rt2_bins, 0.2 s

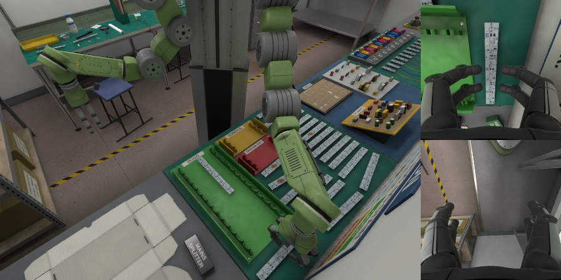R 277 -475 153, 0 0 -100, 67 74 0, 126, tips 18 -74 147, 18 74 147, -18 74 147, -18 -74 147. L 599 320 39, 0 0 -100, 65 76 0, 28, tips 18 22 131, 18 -22 130, -18 -22 131, -18 22 131. Base. Camera 834 160 736, -65 -16 -74, -19 98 -4

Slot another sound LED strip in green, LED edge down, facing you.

0 128 128 128 128 128 128 0 128 128 128 128 128 128 128 128 128 128 128 128 129 127 126 128 128 128 198 128 128 128 128 128 128 128 128 128 128 128 128 128 128 128
